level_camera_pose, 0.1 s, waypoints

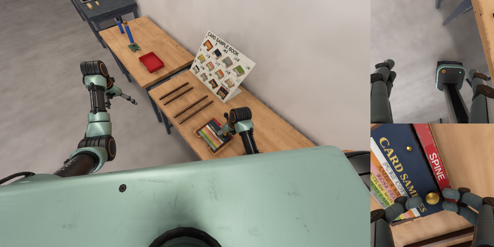R 242 708 273, 0 100 1, 96 0 29, 31, tips 0 -25 129, 12 24 130, -12 24 131. L -364 588 410, 0 100 0, 99 0 12, 126, tips 0 75 145, 12 -74 147, -12 -74 147. Base. Camera 1609, 0 90 44, 100 0 0
R560677318500600501596500529031t500500500i500500500m500500500 L409647353500600500599500512126t500500500i500500500m500500500 B500500500

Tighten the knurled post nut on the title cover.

R560677318500600500570500571032t500499500i500501500m500501500 B500499500
